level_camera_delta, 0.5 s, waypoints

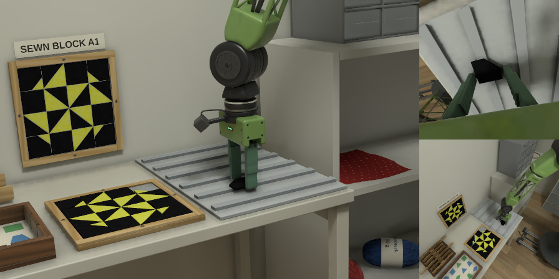R 45 422 1197, -1 100 0, -41 0 91, 57. Base. Camera 442, -1 27 96, 100 5 0

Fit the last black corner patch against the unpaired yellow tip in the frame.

R500495500500500500487 B500500500
